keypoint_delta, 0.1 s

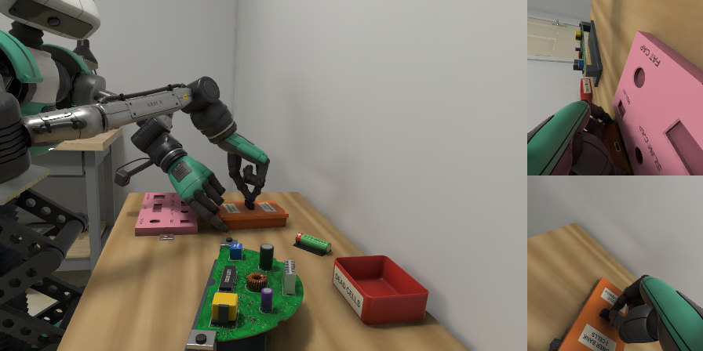R -25 215 709, -1 100 -1, 94 1 34, 0, tips 17 53 119, 16 63 124, 7 44 65, -10 43 57, -22 42 52. L -78 260 685, 63 74 22, -34 0 94, 57, tips 13 4 125, 13 -91 126, 6 -45 63, -10 -43 56, -21 -41 51. Base. Camera 1071, 1 23 97, 100 -6 0

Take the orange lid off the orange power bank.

R500501500498501500498501500t499491503i499500501m500500498r500501498l500500498 L502503501504500486495500515t503459500i504540494m500500500r500500500l500500500 B500500500
